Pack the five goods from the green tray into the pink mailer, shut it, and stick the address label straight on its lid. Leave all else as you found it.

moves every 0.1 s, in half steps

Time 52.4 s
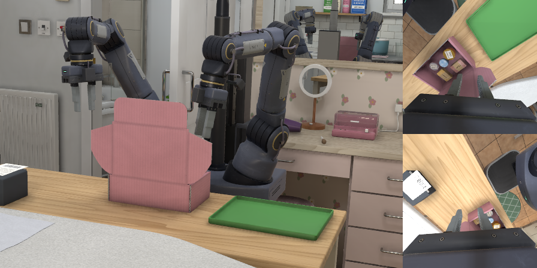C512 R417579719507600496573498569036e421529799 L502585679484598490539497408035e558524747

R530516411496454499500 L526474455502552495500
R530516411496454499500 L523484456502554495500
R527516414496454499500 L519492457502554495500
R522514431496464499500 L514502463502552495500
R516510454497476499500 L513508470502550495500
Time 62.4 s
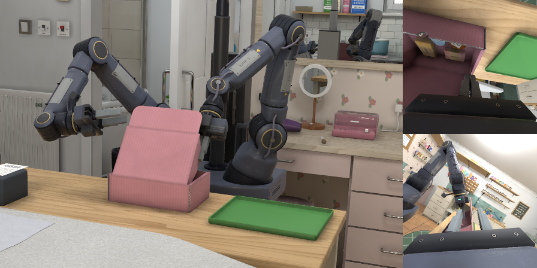C512 R445580716596480482473440425035e411542783 L499605692478574436596506474002e565519768

R519494493499498498500
R538490487499496498500
R548490487
R544490493500498500465 L503500501498500501530
R527492499
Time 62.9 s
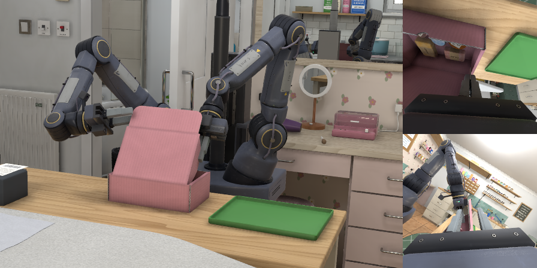C512 R454578713596479484475440424035e413541781 L499605692478574436596506474002e565519768

R509496501
L500498500
hold
L501498502
hold
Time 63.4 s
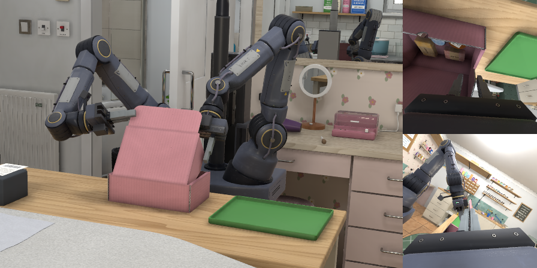C512 R454578713596479484474440424002e413541781 L499605692478573436596506474032e565519768

hold
L502498506
L508496523
L515496543500502500512
L521494558503508497500
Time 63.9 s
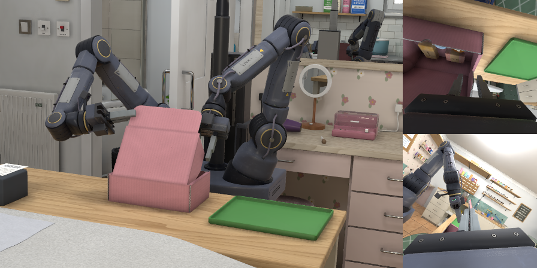C512 R454578713596478484474440425002e413541781 L501605698478573436596506473032e570519769

L522492562506518494531
L521486554511530488500
R503500501499500503500 L522480543516540484540
R504502505493500505500 L519468529517546481540
R505506509482500509500 L516460520517548481540
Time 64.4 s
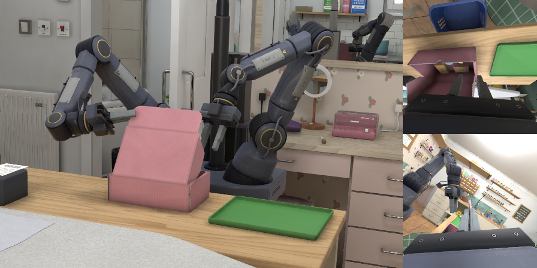C512 R454578714597479485475437427002e413541781 L506599709470583454583499445036e588524772

R505514515463500515500 L510452511517548481540
R507520521447500519500 L506446504517548481540
R508528523434500523500 L497440499517548481540
R508532523427500526500 L489440493517548483536
R507534519425500527500 L478440487517548483500
